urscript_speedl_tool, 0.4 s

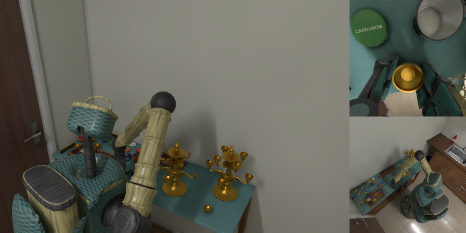R -283 1150 1392, -1 100 -1, 42 0 -91, 41. Camera 1174, 2 46 89, 100 -4 0

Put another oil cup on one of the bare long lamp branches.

speedl(in_tool([0.000, 0.000, -0.098, 0.00, 0.00, 0.00]), a=5)
rq_move(183)
